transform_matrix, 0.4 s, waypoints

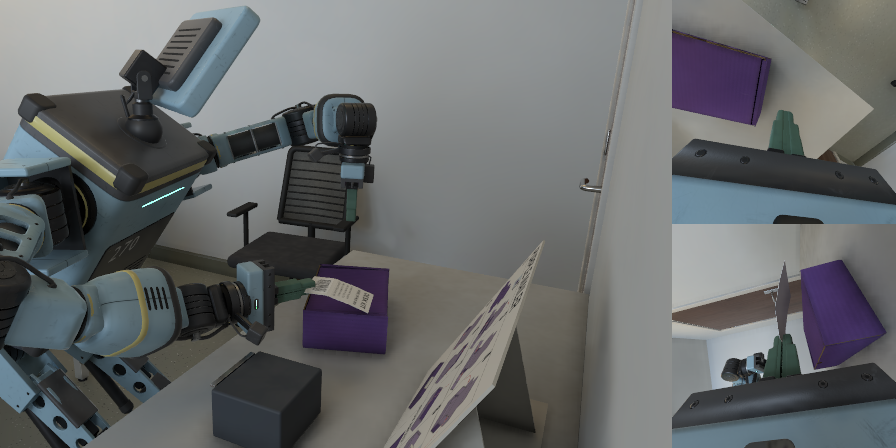R 517 -140 126, 72 70 0, -1 0 -100, 0. L 540 155 177, 0 0 -100, -13 99 0, 0. Base. Camera 733 -1002 510, -18 94 -29, 98 20 4
right matrix: 0.697 -0.005 0.717 0.517 -0.717 0.001 0.697 -0.140 -0.005 -1.000 -0.003 0.126; gripper: 0.000
left matrix: -0.991 -0.135 -0.004 0.540 -0.135 0.991 -0.002 0.155 0.004 -0.001 -1.000 0.177; gripper: 0.000
base: 0.000 0.000 0.000

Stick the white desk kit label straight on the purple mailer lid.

right matrix: 0.758 -0.003 0.652 0.518 -0.652 0.000 0.758 -0.046 -0.003 -1.000 -0.002 0.120
left matrix: -0.991 -0.135 -0.004 0.539 -0.135 0.991 -0.002 0.156 0.004 -0.002 -1.000 0.178
